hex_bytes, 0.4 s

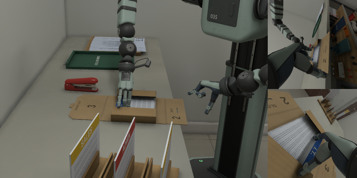R -9 553 1210, -1 100 9, -5 9 -99, 81, tips 7 -24 95, 18 92 103, 4 94 104, -16 127 74. L 242 502 1110, -50 86 9, 52 38 -77, 60, tips 13 10 103, 13 -89 104, 5 -37 63, -8 -33 55. Base. Camera 579, 1 38 92, 100 -3 0

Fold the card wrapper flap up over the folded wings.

7B977F80D7FF80886901B80080080080080080080080080080080080080080080080080080040F8008008008008008008008008008008008007EC7AE880
